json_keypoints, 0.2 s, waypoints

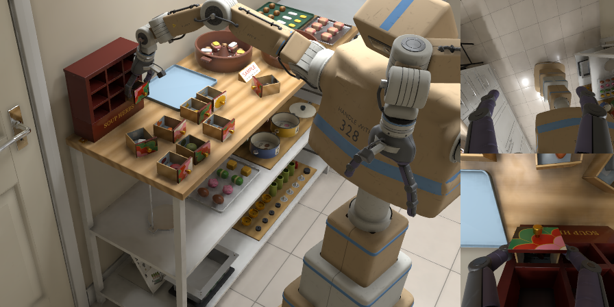R 243 -827 110, 7 -28 -96, 97 23 1, 62, tips 0 -39 146, 0 39 147. L 364 187 418, 0 0 -100, 0 -100 0, 126, tips 0 75 146, 0 -74 147. Base. Camera 1161 578 1158, -55 -56 -62, -73 68 4
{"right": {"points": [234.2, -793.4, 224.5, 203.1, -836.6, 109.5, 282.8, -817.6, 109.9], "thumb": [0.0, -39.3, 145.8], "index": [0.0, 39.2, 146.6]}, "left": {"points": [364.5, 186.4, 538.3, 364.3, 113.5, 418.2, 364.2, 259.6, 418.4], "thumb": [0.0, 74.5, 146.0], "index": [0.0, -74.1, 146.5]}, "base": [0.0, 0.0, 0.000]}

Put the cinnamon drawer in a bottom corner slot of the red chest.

{"right": {"points": [235.2, -794.5, 224.1, 211.5, -836.5, 109.2, 276.8, -820.8, 109.6], "thumb": [0.0, -21.2, 141.9], "index": [0.0, 12.1, 140.7]}, "left": {"points": [364.6, 186.4, 538.3, 364.4, 113.5, 418.2, 364.3, 259.6, 418.4]}, "base": [0.0, 0.3, 0.000]}
